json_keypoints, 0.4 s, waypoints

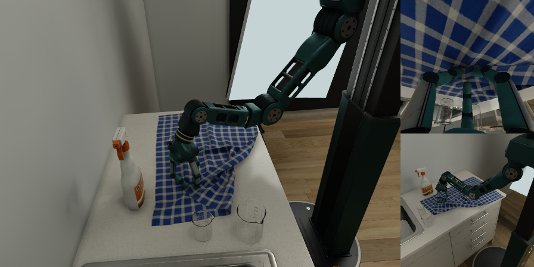R 576 228 20, -16 27 -95, -99 -6 15, 26, tips 0 -21 152, 19 11 152, -18 11 153. Camera 548 928 688, -1 -83 -56, -100 5 -5
{"arm": {"points": [595.1, 196.3, 134.0, 598.5, 229.7, 16.5, 553.1, 227.2, 23.5], "thumb": [0.0, -21.1, 152.4], "index": [18.7, 10.8, 152.5], "middle": [-18.4, 10.6, 152.6]}}

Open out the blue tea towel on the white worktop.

{"arm": {"points": [597.3, 193.7, 130.7, 592.7, 226.3, 14.3, 562.4, 224.6, 19.0], "thumb": [0.0, -12.7, 152.5], "index": [12.1, 6.3, 152.5], "middle": [-10.6, 6.0, 152.7]}}
